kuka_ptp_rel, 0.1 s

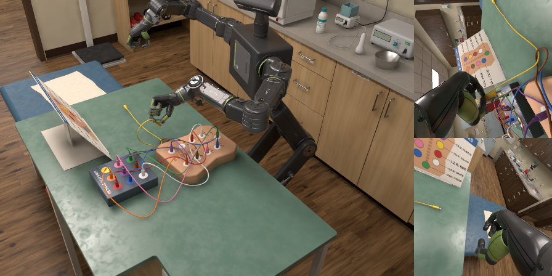R joints 97 72 -75 111 73 -85 48, 482 -351 1108, 0 1 -100, 99 -17 -1, 11, tips 18 28 106, 18 66 108, 6 43 74, -10 40 66, -21 39 59. L joints 95 52 -95 123 29 -69 14, 553 197 1064, 66 52 -55, -62 79 1, 0, tips 16 -37 107, 20 -51 108, 6 -45 63, -10 -43 56, -22 -42 51. Torso joints 426. Base. Camera 799 1439 1989, -28 -73 -62, -94 34 1

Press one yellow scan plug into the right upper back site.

R: GRIP(11.4)
L: PTP_REL {A1 -0.16, A2 -1.76, A3 0.11, A4 -1.74, A5 -0.26, A6 -1.10, A7 0.48}
L: SET_thumb({thumb_x 0.0, thumb_y -2.1, thumb_z -0.1})
L: SET_index({index_x 0.4, index_y 1.0, index_z -0.1})
